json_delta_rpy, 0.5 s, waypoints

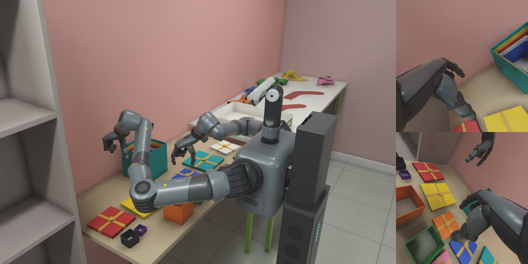R 442 -2 927, 1 0 -100, 90 44 1, 43, tips 17 6 124, 27 87 125, 6 44 75, -13 40 67. L 671 176 981, 3 -1 -100, -100 -1 -3, 62, tips 14 14 121, 27 -85 126, 6 -44 75, -13 -40 67. Base. Camera -346 1114 1698, 49 -77 -42, -84 -54 1

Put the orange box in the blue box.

{"right": {"position": {"x": -55.5, "y": 117.5, "z": -40.5}, "rotation": {"roll": 0.6, "pitch": -0.1, "yaw": 14.5}, "grip": 0.45, "thumb": {"thumb_x": 0.1, "thumb_y": -0.3, "thumb_z": 0.0}, "index": {"index_x": 0.7, "index_y": 0.0, "index_z": 0.0}, "middle": {"middle_x": 0.0, "middle_y": 0.0, "middle_z": -0.3}, "ring": {"ring_x": 0.0, "ring_y": 0.0, "ring_z": -0.7}}, "left": {"position": {"x": -27.6, "y": 112.6, "z": 10.6}, "rotation": {"roll": 0.8, "pitch": 1.4, "yaw": 12.5}, "thumb": {"thumb_x": -0.2, "thumb_y": 0.2, "thumb_z": 0.5}, "index": {"index_x": 0.2, "index_y": -0.2, "index_z": 0.0}, "middle": {"middle_x": 0.0, "middle_y": -0.1, "middle_z": 0.3}, "ring": {"ring_x": 0.0, "ring_y": 0.0, "ring_z": 0.6}}}
